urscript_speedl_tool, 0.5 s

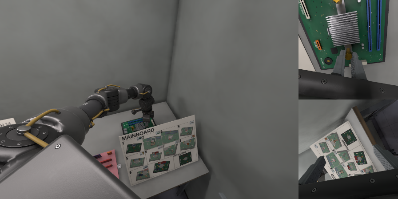R 262 645 74, -6 51 86, -16 84 -51, 110. L -15 756 559, 0 100 0, 7 0 100, 14. Base. Head 34 43. Camera 1624, 0 69 73, 100 0 0

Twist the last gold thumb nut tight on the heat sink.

speedl(in_tool([0.000, 0.000, 0.000, 0.00, 0.00, 0.00]), a=5) # right
rq_move(0) # right
speedl(in_tool([0.000, -0.001, -0.001, -0.01, 0.00, 2.16]), a=5) # left
rq_move(255) # left
set_base([0.000, 0.000, 0.000])
set_head([0.00, 0.00])
